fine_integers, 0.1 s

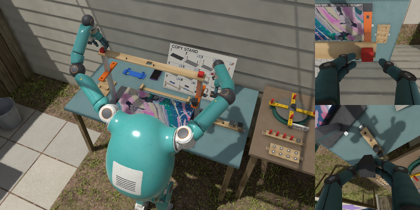R 574 -324 990, -19 -26 -95, 81 -59 0, 25, tips 0 -22 144, 12 20 146, -12 21 146. L 473 503 1270, 26 -1 -96, 6 100 0, 52, tips 0 35 146, 12 -35 147, -12 -34 147. Base. Camera -724 -465 2346, 59 29 -75, 39 -92 -4
57411,-32393,99032,26382,13375,-4390,2549,0,-2217,14441,1151,2022,14630,-1152,2061,14608,47335,50267,127036,821,28734,-86,5239,0,3516,14562,1152,-3452,14695,-1151,-3416,14706,0,0,0

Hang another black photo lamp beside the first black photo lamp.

56678,-30550,104035,27594,10973,-4825,1077,0,280,13295,1152,-164,13741,-1151,-31,13811,47298,50273,127050,821,28732,-92,5254,0,3561,14550,1151,-3502,14699,-1152,-3430,14700,11,-4,-1
